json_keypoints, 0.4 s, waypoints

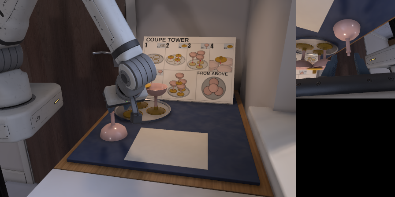R 443 -56 126, -35 65 -67, -88 -48 -1, 40. Camera 582 -761 422, -6 93 -35, 100 6 -2
{"arm": {"points": [485.0, -134.0, 206.7, 468.7, -41.5, 126.2, 416.4, -70.3, 125.9]}}

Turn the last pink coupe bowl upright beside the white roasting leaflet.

{"arm": {"points": [476.1, -146.5, 167.1, 459.4, -45.3, 98.0, 405.9, -71.7, 98.1]}}
